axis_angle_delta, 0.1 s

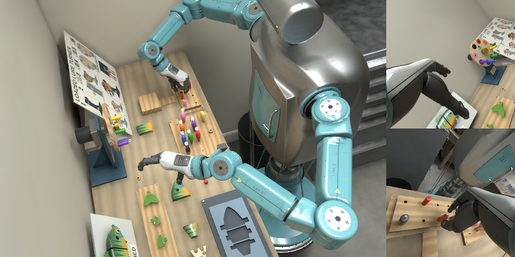R 360 -304 67, 0 0 -100, -79 61 0, 14, tips 15 26 124, 15 67 125, 7 44 74. L 535 186 264, 45 -25 -86, -74 43 -51, 96, tips 15 12 123, 21 -106 124, 4 -106 125. Base. Camera 550 783 1182, -13 -61 -78, -95 29 -8

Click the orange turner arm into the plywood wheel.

right position: 0.0 0.0 -1.4; rotation: -0.46 -0.88 -0.15 0.2; gripper: 1.4; thumb: 0.0 0.0 0.0; index: 0.1 -0.1 0.0; middle: 0.0 0.0 0.0
left position: 0.0 0.0 0.0
base: 0.0 0.0 0.0
